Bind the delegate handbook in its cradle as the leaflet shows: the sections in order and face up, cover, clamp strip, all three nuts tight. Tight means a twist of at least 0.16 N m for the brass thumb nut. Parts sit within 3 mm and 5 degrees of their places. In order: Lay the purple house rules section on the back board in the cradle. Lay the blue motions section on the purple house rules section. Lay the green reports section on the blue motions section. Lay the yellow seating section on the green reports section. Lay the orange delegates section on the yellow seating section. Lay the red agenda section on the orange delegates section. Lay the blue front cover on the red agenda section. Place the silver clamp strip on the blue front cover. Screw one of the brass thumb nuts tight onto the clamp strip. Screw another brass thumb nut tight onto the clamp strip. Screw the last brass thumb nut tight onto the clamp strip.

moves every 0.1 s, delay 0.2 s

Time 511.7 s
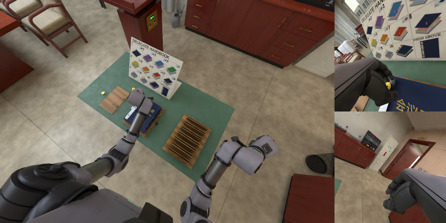C567 R613647269537591517583459537015t515531625i522561625m505562625r488562621l469563610e530652197 L461681349500600499524499403028t515474624i522431626m505431626r489460566l473462559e443652249

L472500478500491501500
L493500476500491501500t495492499
L525500492500490500500t499497500
L541501513500490500500t500499500
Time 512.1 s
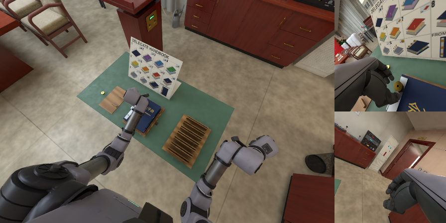C567 R613647269537591517583459538015t515531625i522561625m505562625r488562621l469563610e530652197 L450681348500600499537499407031t516477624i522432625m505432625r489460566l473462559e436652249

L525499526500491500500
L500499524500491500500m500501500
L473500503500490500500
L465500482500490500500
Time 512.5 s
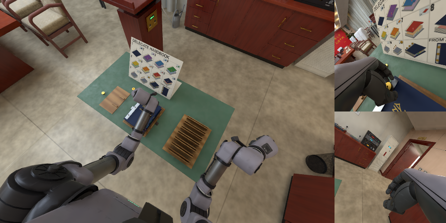C567 R613647269537591517583459537015t515531625i522561625m505562625r488562621l469563610e530652197 L460681350500600500550499413029t515474624i522431625m505431626r489460566l473462559e449651252

L479501471500491500500
L500501475500491501500t494492499
L525500499500490500500t499497500
L536500523500490500500
